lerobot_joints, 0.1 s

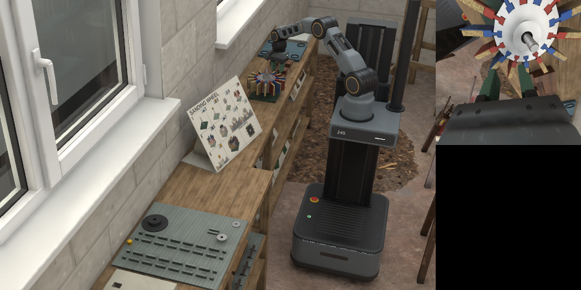R joints 127 49 71 1 61 67, -281 -457 148, 1 0 -100, -25 -97 0, 36. Torso joints 489. Base. Camera 2515 132 1437, -81 -27 -53, -31 95 0
{"j1.pos": 126.8, "j2.pos": 49.1, "j3.pos": 70.5, "j4.pos": 0.6, "j5.pos": 60.5, "j6.pos": 67.5, "grip.pos": 39, "t1.pos": 489.3, "forward.pos": 0.0, "left.pos": 0.0, "turn_left.pos": 0.0}

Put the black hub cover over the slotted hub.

{"j1.pos": 123.7, "j2.pos": 38.7, "j3.pos": 88.1, "j4.pos": 0.7, "j5.pos": 53.4, "j6.pos": 70.8, "grip.pos": 72, "t1.pos": 489.1, "forward.pos": 0.0, "left.pos": 0.0, "turn_left.pos": 0.0}
